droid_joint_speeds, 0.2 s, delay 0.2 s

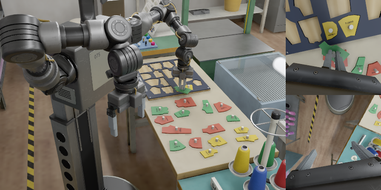R joints 147 37 -125 115 -75 41 167, 439 -295 435, 0 0 -100, 13 99 0, 110. L joints 89 98 -120 127 -65 -17 46, 223 530 66, 0 0 -100, 93 38 0, 11. Torso joints 781. Base. Camera 911 -931 1033, -46 71 -54, 84 54 -1

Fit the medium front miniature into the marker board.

[0.00, 0.00, 0.00, -0.01, 0.00, 0.00, 0.00, 0.00, -0.20, 0.62, 0.16, -0.23, 0.09, 0.15, -1.44, 1.00, -0.001, 0.000, 0.000, 0.00]
